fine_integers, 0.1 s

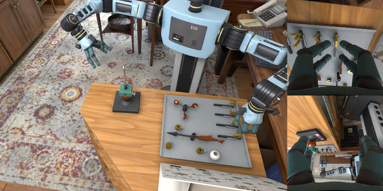R 428 -332 919, -14 63 -76, -98 -21 0, 112, tips 19 -66 131, 19 66 131, -19 66 131, -19 -66 131. L 442 415 876, -1 1 -100, 89 46 -1, 18, tips 18 17 131, 19 -17 131, -19 -17 131, -19 17 131. Base. Camera 1041 295 1584, -57 -34 -75, -52 85 1
42786,-33197,91856,-20265,16345,7388,11170,1856,-6587,13115,1857,6573,13120,-1857,6578,13118,-1857,-6575,13119,44238,41505,87604,-16187,-26767,-6,1775,1849,1698,13111,1857,-1698,13079,-1857,-1668,13078,-1857,1687,13068,0,0,0

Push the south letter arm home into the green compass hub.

42803,-33213,91834,-20267,16348,7390,11170,1856,-6583,13116,1857,6567,13123,-1857,6567,13123,-1857,-6567,13122,44125,42362,87497,-17137,-26376,71,1835,1849,1724,13088,1857,-1727,13068,-1857,-1702,13088,-1857,1721,13078,-7,-1,1
